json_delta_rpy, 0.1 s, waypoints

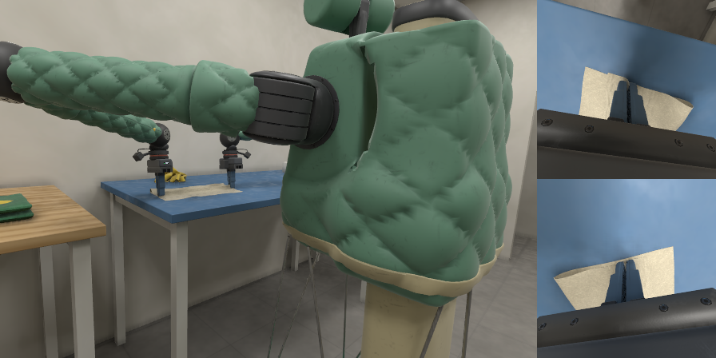R 706 -126 818, -11 0 -99, -99 0 11, 2. L 706 195 819, -11 0 -99, 99 0 -11, 2. Base. Camera -346 670 1040, 71 -69 -14, -69 -72 4

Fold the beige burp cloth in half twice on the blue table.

{"right": {"position": {"x": 0.3, "y": 0.1, "z": -1.0}, "rotation": {"roll": 0.1, "pitch": -2.3, "yaw": 0.0}, "grip": 0.04}, "left": {"position": {"x": -1.0, "y": 0.7, "z": -1.6}, "rotation": {"roll": 0.4, "pitch": -2.2, "yaw": -0.1}, "grip": 0.03}, "base": {"forward": -0.2, "left": 0.7, "turn_left": 0.0}}
